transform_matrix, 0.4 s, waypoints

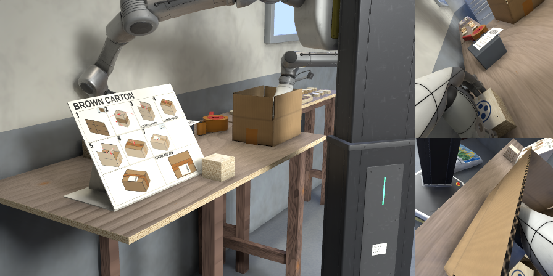R 536 -39 60, 16 -20 -97, -61 75 -26, 71, tips 11 7 134, 25 94 136, 7 94 135, -11 93 131. L 499 629 59, -1 1 -100, -67 75 1, 75, tips 11 -5 133, 25 -96 135, 7 -97 135, -11 -97 131. Base. Camera -1324 841 485, 93 -27 -24, -28 -96 0
right matrix: -0.773 -0.614 0.158 0.536 -0.634 0.747 -0.200 -0.039 0.005 -0.255 -0.967 0.060; gripper: 0.071; thumb: 0.011 0.007 0.134; index: 0.025 0.094 0.136; middle: 0.007 0.094 0.135; ring: -0.011 0.093 0.131
left matrix: -0.746 -0.666 -0.006 0.499 -0.666 0.746 0.005 0.629 0.001 0.008 -1.000 0.059; gripper: 0.075; thumb: 0.011 -0.005 0.133; index: 0.025 -0.096 0.135; middle: 0.007 -0.097 0.135; ring: -0.011 -0.097 0.131
base: 0.000 0.000 0.000

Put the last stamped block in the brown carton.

right matrix: -0.773 -0.614 0.158 0.536 -0.634 0.746 -0.204 -0.039 0.007 -0.258 -0.966 0.059; gripper: 0.076; thumb: 0.011 0.004 0.134; index: 0.025 0.098 0.136; middle: 0.007 0.098 0.135; ring: -0.011 0.097 0.131
left matrix: -0.746 -0.666 -0.007 0.499 -0.666 0.746 0.005 0.628 0.002 0.008 -1.000 0.059; gripper: 0.054; thumb: 0.012 -0.021 0.133; index: 0.024 -0.087 0.135; middle: 0.007 -0.091 0.134; ring: -0.011 -0.090 0.131
